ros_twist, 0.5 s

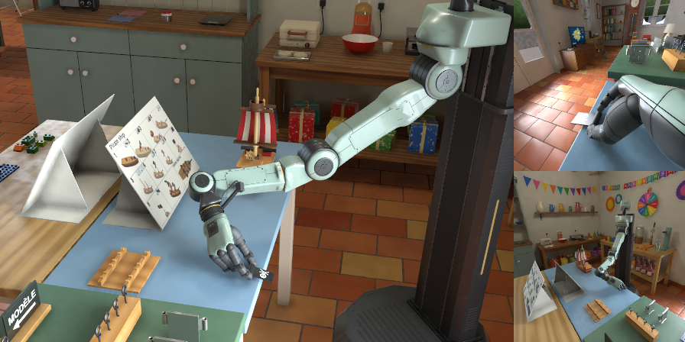R 684 138 19, -52 35 -78, 48 87 7, 23, tips 23 27 149, 20 84 150, 8 54 75, -13 52 67. Base. Camera 1114 1352 963, -31 -84 -45, -94 34 1

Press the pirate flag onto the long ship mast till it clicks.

twist: {linear: {x: 0.000, y: 0.000, z: 0.000}, angular: {x: 0.00, y: 0.00, z: 0.00}}
gripper: {position: 0.040}
thumb: {thumb_x: -0.007, thumb_y: -0.027, thumb_z: 0.000}
index: {index_x: 0.000, index_y: 0.018, index_z: 0.000}
middle: {middle_x: 0.000, middle_y: -0.004, middle_z: 0.021}
ring: {ring_x: 0.000, ring_y: -0.002, ring_z: 0.016}
cmd_vel: {linear: {x: 0.000, y: 0.000}, angular: {z: 0.000}}
